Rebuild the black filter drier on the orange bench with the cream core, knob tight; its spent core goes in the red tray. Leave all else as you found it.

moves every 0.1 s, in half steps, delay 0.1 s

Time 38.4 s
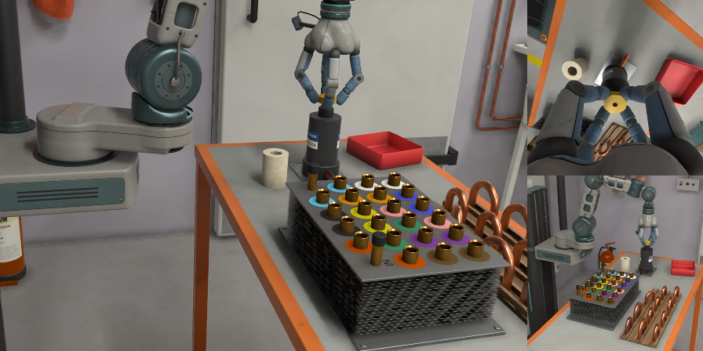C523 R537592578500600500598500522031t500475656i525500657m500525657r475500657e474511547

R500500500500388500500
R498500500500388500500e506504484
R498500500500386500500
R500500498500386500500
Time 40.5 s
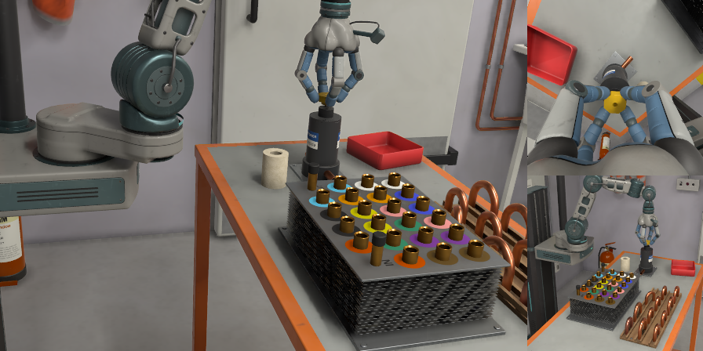C523 R537591578500600500402500481031t500475656i525500657m500525657r475500657e477514541

R502472500m501481491
R494464502500508500500
R480468510500522500500
R464482518500534502500
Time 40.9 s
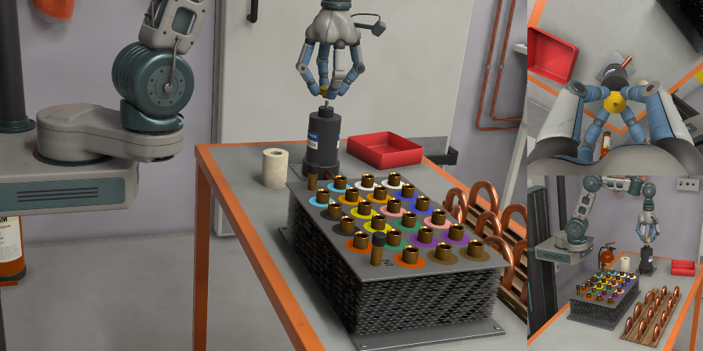C523 R537587578500600500401500483031t500474656i525500657m500525657r475500657e476513541

R448500528500538502500t500512495i478501489m501479489r520501490
R438518532500538500500t500513494i476501487m501476487r522501488
R436530532500538500500t500515493i473501486m501474486r525501487
R438540530500538500500m501474486r525501487
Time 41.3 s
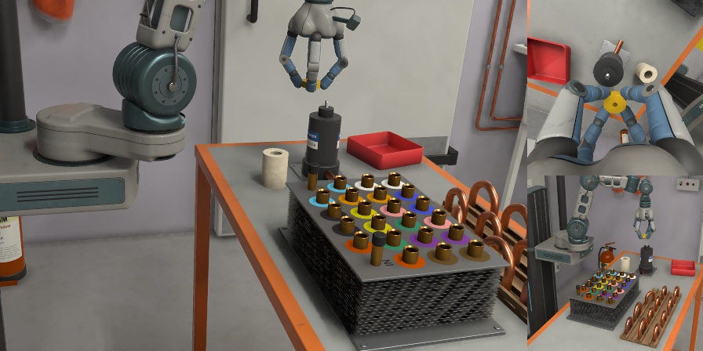C523 R527586583500600500400500509031t500475656i525500657m500525657r475500657e470511540

R442548528500538500500i473501486m501474486
R446554526500538502500i473501486m501474486
R452560526500538502500
R458564522502538500500
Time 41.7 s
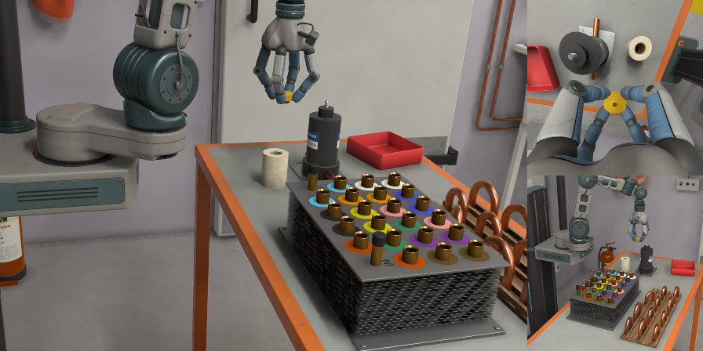C523 R514598590500600499408500540031t500475656i525500657m500525657r475500657e466510541

R462568518502538500500
R468570514500538500500i473501486m501474486e512508516
R476570512500538500500m501474486
R482566508500538500500m501474486
